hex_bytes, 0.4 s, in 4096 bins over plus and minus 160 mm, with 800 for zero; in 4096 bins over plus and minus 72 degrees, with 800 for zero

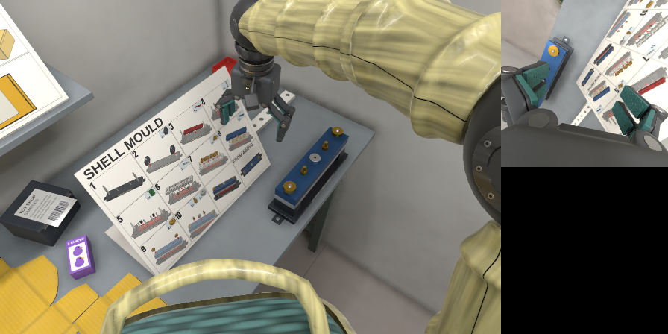R 11 534 545, 0 100 0, -92 0 39, 112. Camera 778, 0 78 63, 100 0 0

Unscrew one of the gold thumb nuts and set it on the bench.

8485A795A8007FFCDC002
